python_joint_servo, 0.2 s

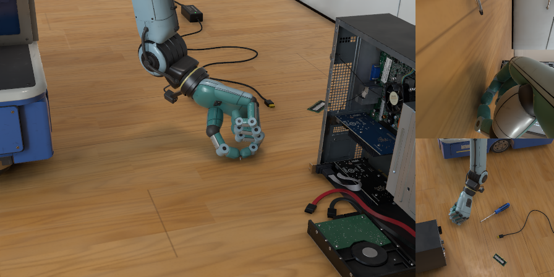R joints -93 102 33 34 57 -51 -72, 382 626 7, 74 -3 -67, 4 100 0, 0, tips 21 44 128, 22 62 130, 8 52 80, -12 49 71, -26 48 65. Camera 1283 236 573, -83 29 -47, 32 95 3
arm.servo_j([-1.628, 1.773, 0.570, 0.599, 0.987, -0.882, -1.265])
arm.gripper.move(0.000)
arm.move_thumb(0.021, 0.044, 0.128)
arm.move_index(0.022, 0.062, 0.130)
arm.move_middle(0.008, 0.052, 0.080)
arm.move_ring(-0.012, 0.049, 0.071)
arm.move_little(-0.026, 0.048, 0.065)

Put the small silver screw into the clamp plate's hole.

arm.move_thumb(0.022, 0.046, 0.127)
arm.move_index(0.023, 0.059, 0.128)
arm.move_middle(0.008, 0.053, 0.080)
arm.move_little(-0.025, 0.048, 0.065)
